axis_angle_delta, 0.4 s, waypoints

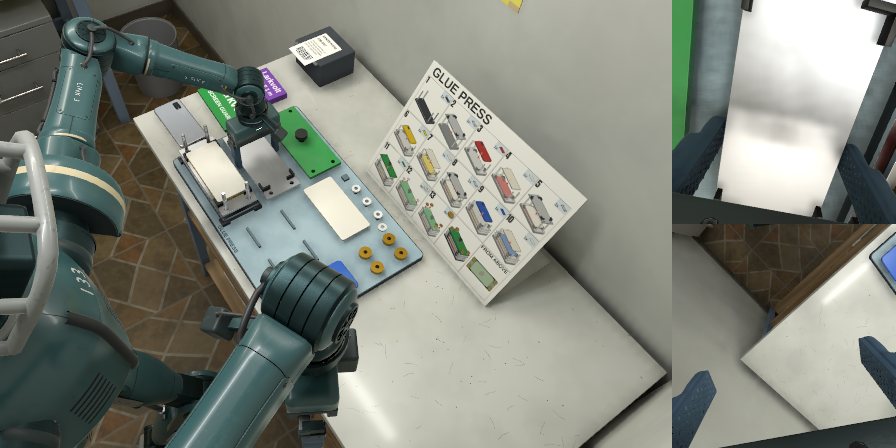R 404 -102 437, 0 0 -100, 0 100 0, 110. L 316 571 32, 0 0 -100, -87 -49 0, 86. Base. Camera 394 -297 1054, 7 54 -84, 100 -8 4

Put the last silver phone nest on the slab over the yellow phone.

right position: 0.0 0.0 0.0
left position: -0.1 0.0 3.9; gripper: 8.0
base: 0.0 0.0 0.0
